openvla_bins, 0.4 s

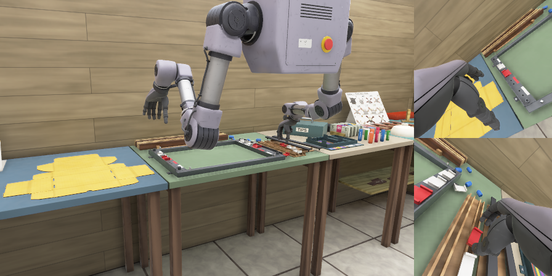R 446 5 1794, -2 97 26, -32 -25 91, 53, tips 15 13 124, 24 80 125, 5 81 125, -11 40 66, -27 37 59. L -191 -80 1280, 0 98 22, 46 20 -86, 96, tips 15 12 123, 26 -105 124, 5 -106 125, -16 -106 122, -40 -102 103. Base. Camera 462, 0 -98 -22

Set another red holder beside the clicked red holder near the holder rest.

128 146 132 128 128 128 140 128 128 128 128 128 128 128 128 128 128 128 128 128 128 128 128 128 128 128 128 128 255 128 128 128 128 128 128 128 128 128 128 128 128 128 128 128 128 128 128
